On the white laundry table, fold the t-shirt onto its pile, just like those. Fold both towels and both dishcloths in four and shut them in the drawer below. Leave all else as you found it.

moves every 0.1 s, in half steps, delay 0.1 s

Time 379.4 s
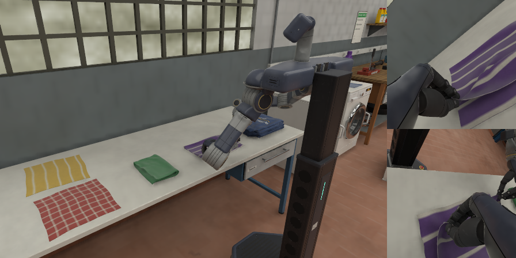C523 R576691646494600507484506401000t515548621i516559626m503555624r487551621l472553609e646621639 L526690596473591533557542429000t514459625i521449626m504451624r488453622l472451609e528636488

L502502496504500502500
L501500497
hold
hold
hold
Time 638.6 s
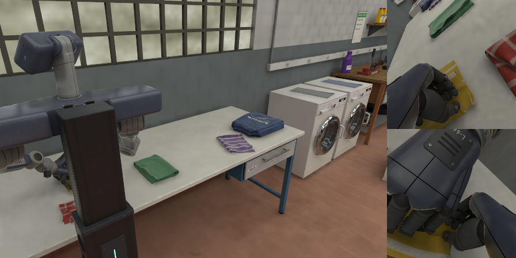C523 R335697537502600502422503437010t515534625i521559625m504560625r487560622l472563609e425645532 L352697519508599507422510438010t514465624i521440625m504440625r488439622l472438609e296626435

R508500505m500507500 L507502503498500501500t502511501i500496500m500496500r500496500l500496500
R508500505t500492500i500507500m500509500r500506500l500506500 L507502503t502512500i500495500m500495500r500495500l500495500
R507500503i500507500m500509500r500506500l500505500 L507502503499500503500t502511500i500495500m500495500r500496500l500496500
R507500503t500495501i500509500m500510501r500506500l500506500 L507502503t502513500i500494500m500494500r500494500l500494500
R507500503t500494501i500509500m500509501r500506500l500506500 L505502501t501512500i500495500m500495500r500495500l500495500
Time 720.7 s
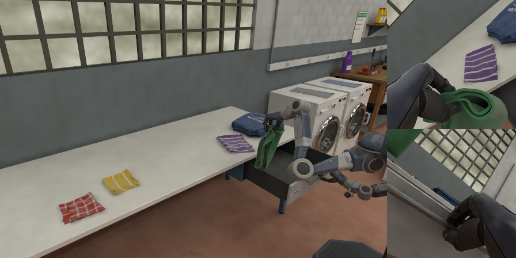C523 R695722582447553566467415541004t516537624i521556625m504556624r487557622l472557609e808703530 L608642575485597519561524424005t514467625i521447626m504447625r487452621l473451609e621654492

Rt499496499i500505500m500506500r500506500l500507500
Rt499495500i500505500m500508500l500508500
Rt499494501i500505501
Rt500497501m500502501
Rt500495501i500506501m500504501r500505500l500505500
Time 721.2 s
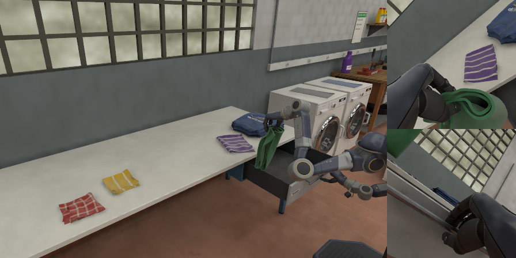C523 R695722582447553566467415542016t515531624i521562625m504563624r487563622l472565609e808703530 L608642575485597519561524424005t514467625i521447626m504447625r487452621l473451609e621654492

Rt500496500i500505500
hold
hold
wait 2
Rt500496500i500504500m500505500r500504500l500504500
hold
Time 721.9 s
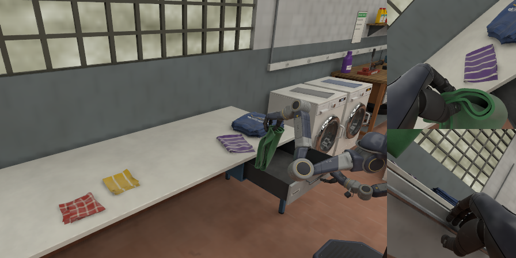C523 R695722582447553566467415542025t515527624i521567626m504567625r487568622l472570609e808703530 L608642575485597519561524424005t514467625i521447626m504447625r487452621l473451609e621654492

hold
hold
R507496496t500499500i500501500l500501500
R512490488
R516486483t501499500r500501500
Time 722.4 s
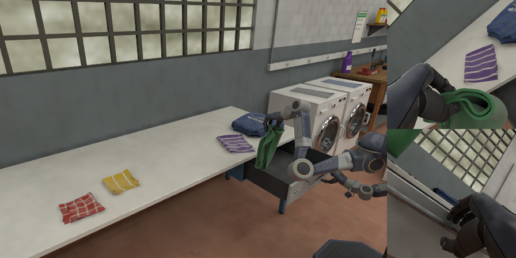C523 R696721582447553566467415542034t514523624i521571626m504572625r487572622l473574609e809703529 L608642575485597519561524424005t514467625i521447626m504447625r487452621l473451609e621654492

R517486482e513486487
R515486482t500499500i500501500m500501500l500501500e513484487
R515486482t500499500e514486492
R514476489t500498500i500501500m500502500r500501500l500502500e515486491
R511458503499500498500i500501500e513482483
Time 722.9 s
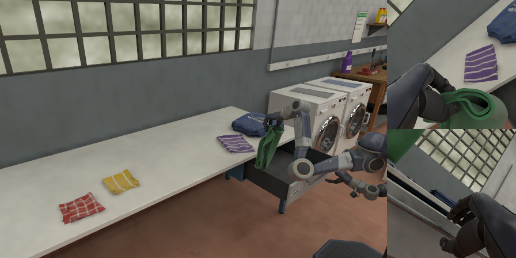C523 R700717577447553566467415542036t515522624i521572626m504573625r487573622l473575609e813699527 L608642575485597519561524424005t514467625i521447626m504447625r487452621l473451609e621654492

R508444514496500498500t500498500i500502500r500502499e508480479
R508440516496500498500e506478475
R508440514496500498500t500498500m500501500r500502500l500502500e502478473
R508442514496500498500i500501500e498478471
R504452526495498496500m500502500e486478462
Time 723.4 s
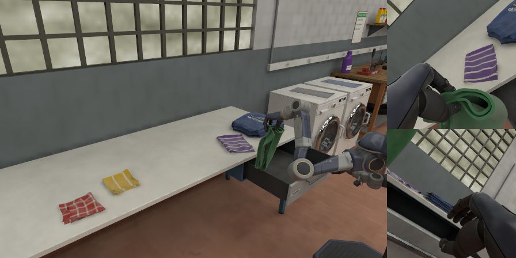C523 R702702580449557564465418545040t515519624i521574626m504574626r487575622l473577609e815693521 L608642575485597519561524424005t514467625i521447626m504447625r487452621l473451609e621654492

R499466545492494491500t500499500
R498478543490494492500e460484454
R499488522496496498500e486508497
Re512526535
Re521532550
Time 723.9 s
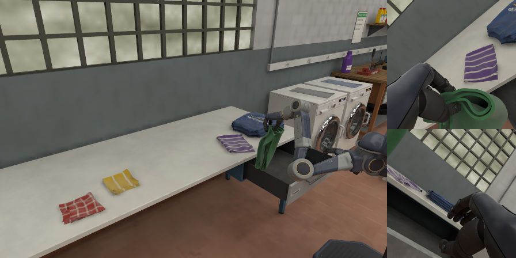C523 R701695588450563559458422547042t515518624i521575626m504576626r487576622l473578609e809689511 L608642575485597519561524424005t514467625i521447626m504447625r487452621l473451609e621654492

Re519534554
Re515534556
R503500501e512532558
R502500503499500498500t500499500i500501500r500501500l500501500e506528552
R500492523494498494500e485520518
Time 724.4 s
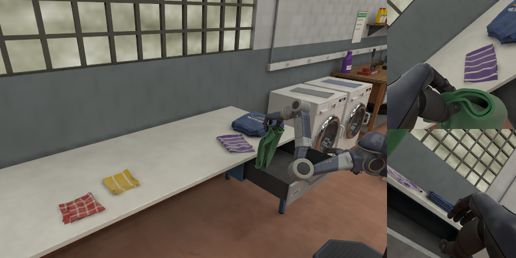C523 R701696588449563559459422547042t515518624i521575626m504576626r487576622l473578609e814698527 L608642575485597519561524424005t514467625i521447626m504447625r487452621l473451609e621654492

R497484544489494490500i500501500m500501500e462516491
R496478554489494490500e451528504
R496478554489494490500e451546546
R496478554489492490500t500499501i500501500r500501500l500501500e443554572
R495478557487490489500t500499501
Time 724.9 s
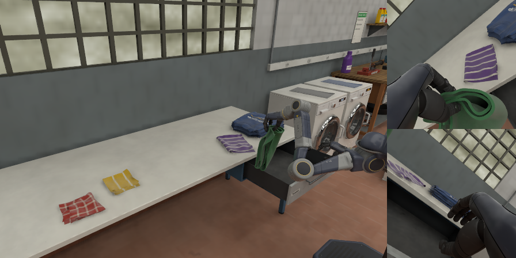C523 R700692601453572550450431552044t515517624i521576626m504577626r487577622l473579609e804706533 L608642575485597519561524424005t514467625i521447626m504447625r487452621l473451609e621654492

R493478558486490488500t500499500i500501500m500501500r500502500
R491476559487490487500
R499480557487486487500i500501500l500501500
R516486549489480486500t500499500
R526488543492476484500i500501500m500501500
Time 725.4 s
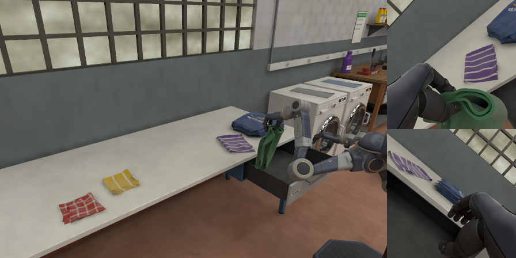C523 R699687617458583536436445553046t515516624i521578626m504578626r487579622l473580609e783717557 L608642575485597519561524424005t514467625i521447626m504447625r487452621l473451609e621654492

R528490542492474484500
R529490543491474482500t500499500i500501500r500501500l500501500
R529490543491474482500
R529490543492472484500i500501500m500501500
R529490543492474484500
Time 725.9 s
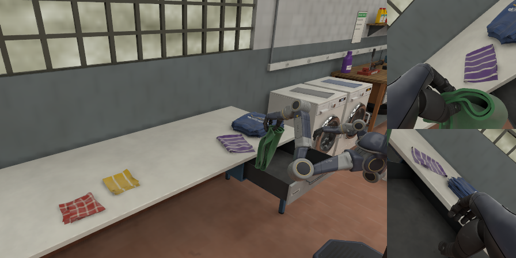C523 R706684628466592520416460538049t515515625i521579626m504579626r487579622l473581609e772715580 L608642575485597519561524424005t514467625i521447626m504447625r487452621l473451609e621654492

R529490543491474482500t500499500i500501500r500501500l500501500
R528490542491474482500
R528490542492474484500t500499500i500501500m500501500
R527490544492474484500e515456571
R524492535494480487500e523460556
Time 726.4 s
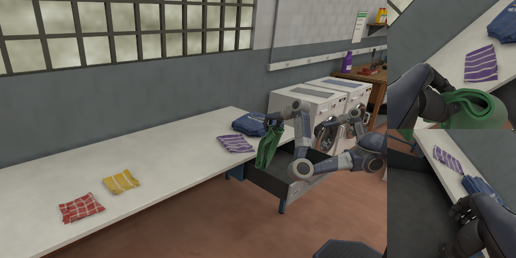C523 R714682640478597505404478517051t514514625i521580626m504580626r487580622l473582609e770705601 L608642575485597519561524424005t514467625i521447626m504447625r487452621l473451609e621654492

R515496517498490492500
R504498502499498498500
hold
hold
hold
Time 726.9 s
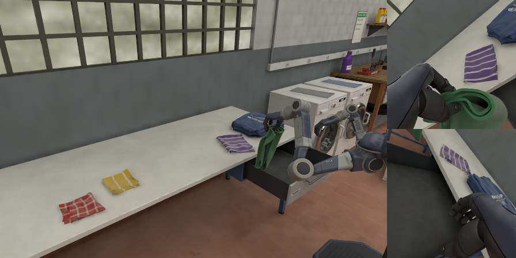C523 R717681643483598502402483511051t514514625i521580626m504580626r487580622l473582609e773700609 L608642575485597519561524424005t514467625i521447626m504447625r487452621l473451609e621654492

hold
R502498496
hold
hold
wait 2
R502494499 L502500499
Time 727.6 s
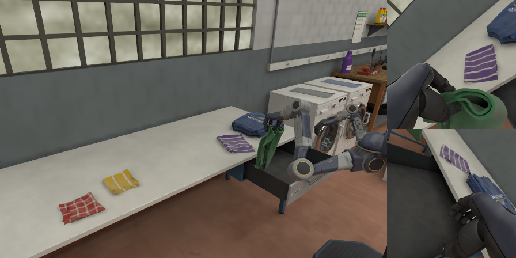C523 R717681643483598502402483511051t514514625i521580626m504580626r487580622l473582609e772700609 L608642575485597519561524424005t514467625i521447626m504447625r487452621l473451609e621654492

R502486499e501486502 Le502498496
R502478499e502476499 Le505496492
R502472499e501470497 Le506496491
R502468499e499468498 Le506496491
R502464499e500464500 Le508494490
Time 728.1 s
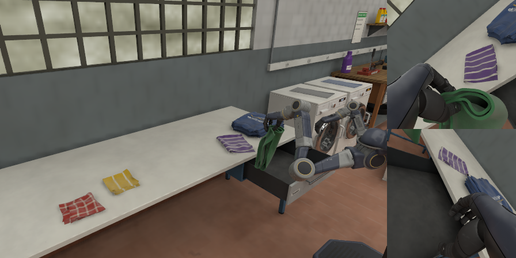C523 R717676643483598502402483511051t514514625i521580626m504580626r487580622l473582609e773695609 L608642575485597519561524424005t514467625i521447626m504447625r487452621l473451609e622653491

R502462499e500462500 Le508492490
R502464499e500464500 Le509492492
R502466499e500468500 Le509494492
R502472499e500472500 L502498499e508494493
R502478499e498478501 Le507494496
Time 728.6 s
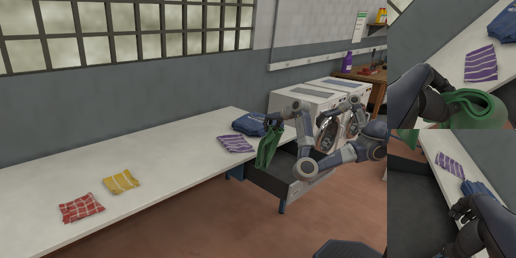C523 R717666643483598502402483511051t514514625i521580626m504580626r487580622l473582609e773686609 L608642575485597519561524424005t514467625i521447626m504447625r487452621l473451609e624651488

R502486499e498486501 L502496499
L502496499
hold
hold
hold
hold
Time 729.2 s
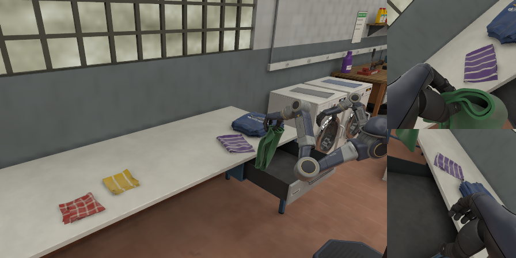C523 R717664643483598502402483511051t514514625i521580626m504580626r487580622l473582609e773683609 L608642575485597519561524424005t514467625i521447626m504447625r487452621l473451609e625650487

R505498497 L505498497 B501500500
R507498496 L507498496 B502501500
R509500495 L510498494 B504501500
R511500491 L511498491 B506502500
R514498489 L514498489 B508502500
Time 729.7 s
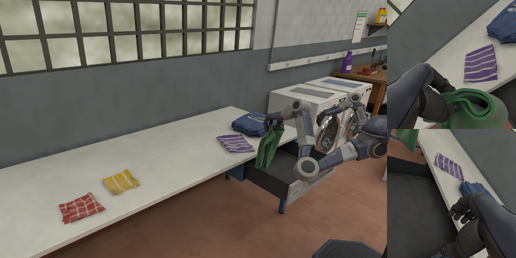C523 R717664643483598502402482511051t514514625i521580626m504580626r487580622l473582609e772683609 L608642575485597519561524424005t514467625i521447626m504447625r487452621l473451609e624651488

R519498489 L516500488 B509502500
R522498486 L519498486 B510503501
R523498484 L524496485 B511504501
R522500482 L523498484 B513504501
R525500483 L523500484500502500500 B514503500
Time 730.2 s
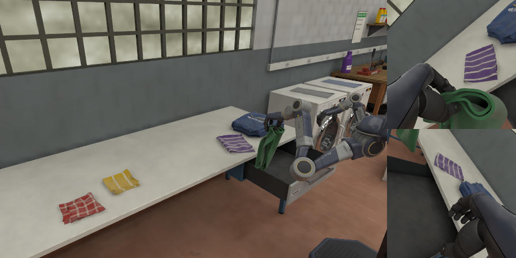C523 R717664643482598502402482511051t514514625i521580626m504580626r487580622l473582609e769684610 L609642574485597519561524425005t514467625i521447626m504447625r487452621l473451609e621652489

R527500483e519504493 L526498482 B514503500
R530500480e529504494 L529498482 B514504501
R531498479500502500500e534504494 L530498480 B515505501
R529498478e535502495 L529498478 B516504500
R525498480e534502494 L528498481 B516504500
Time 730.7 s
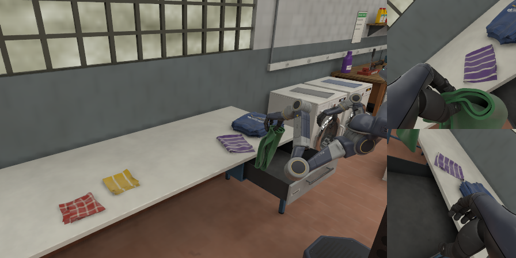C523 R718664642482598502402482511051t514514625i521580626m504580626r487580622l473582609e769686613 L609642574485597519561524424005t514467625i521447626m504447625r487452621l473451609e615653491

R529500482e533500492 L527498483 B515504501
R529500482e533500492 L527498483 B515504501
R527498479e530500491 L527498479 B514504501
R525498480e528500492 L526498482 B513504500
R525498483e527500491 L523500484 B513504500
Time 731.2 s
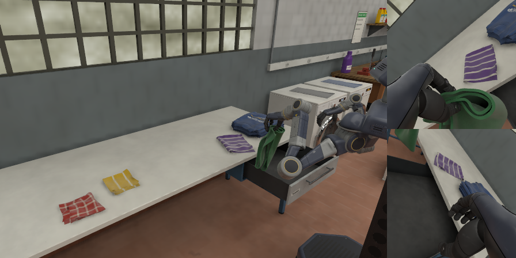C523 R718664643483598502402482511051t514514625i521580626m504580626r487580622l473582609e771687616 L609642574485597519561524424005t514467625i521447626m504447625r487452621l473451609e609653494

R523500484e523500491 L521498485 B512503501
R518500487e521500492 L519498489 B510503501
R517500490e519500493 L519498489 B509503500
R517498490e515498493 L516498488 B508502500
R513498490e511500495 L511498491 B506501500
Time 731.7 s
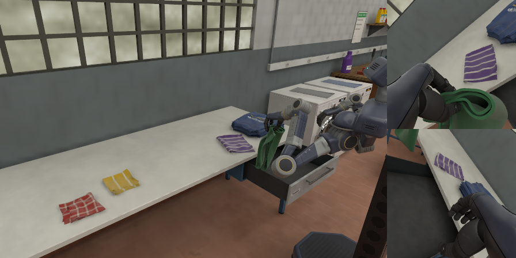C523 R718664642483598502402482511051t514514625i521580626m504580626r487580622l473582609e772687617 L609642574485597519561524424005t514467625i521447626m504447625r487452621l473451609e604653497

R510500494e508500498 L509498495 B504501500
R507500496e504500500 L507498496 B503501500
Re502498499
hold
hold
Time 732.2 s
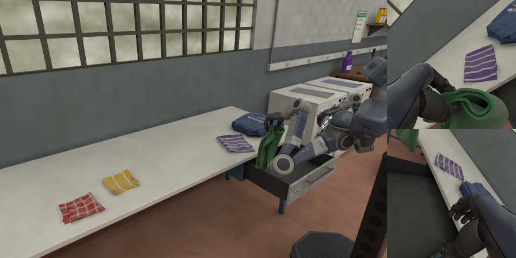C523 R718664642483598502402483511051t514514625i521580626m504580626r487580622l473582609e772687617 L609642574485597519561524424005t514467625i521447626m504447625r487452621l473451609e602653498

hold
hold
hold
hold
hold
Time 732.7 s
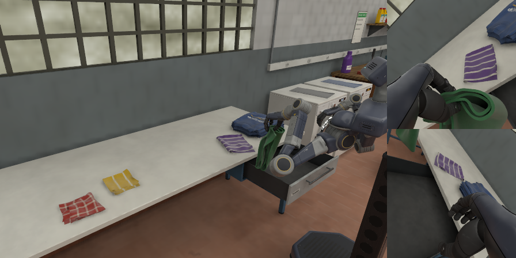C523 R718664642483598502402483511051t514514625i521580626m504580626r487580622l473582609e772687617 L609642574485597519561524424005t514467625i521447626m504447625r487452621l473451609e602653498

hold
hold
hold
hold
hold
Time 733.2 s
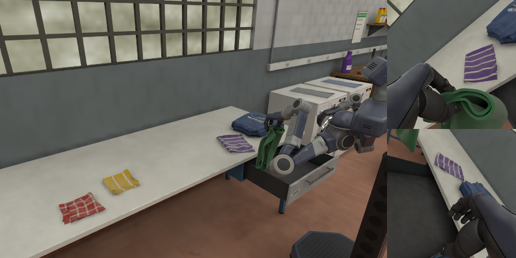C523 R718664642483598502402483511051t514514625i521580626m504580626r487580622l473582609e772687617 L609642574485597519561524424005t514467625i521447626m504447625r487452621l473451609e602653498

hold
hold
hold
hold
hold
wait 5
